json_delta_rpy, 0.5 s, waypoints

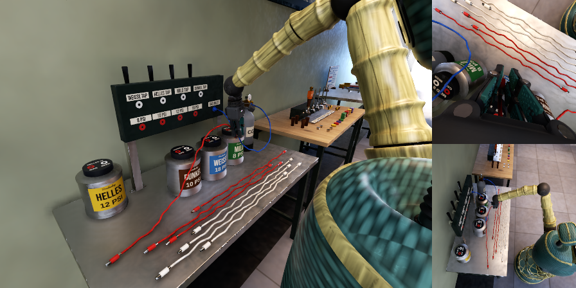R 731 -395 289, 5 -23 -97, -31 92 -23, 14. Base. Camera 81 315 638, 69 -61 -39, -66 -75 0

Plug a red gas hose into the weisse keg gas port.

{"arm": {"position": {"x": 136.5, "y": 49.5, "z": 3.2}, "rotation": {"roll": 19.6, "pitch": -13.5, "yaw": -12.9}, "grip": 0.00}}
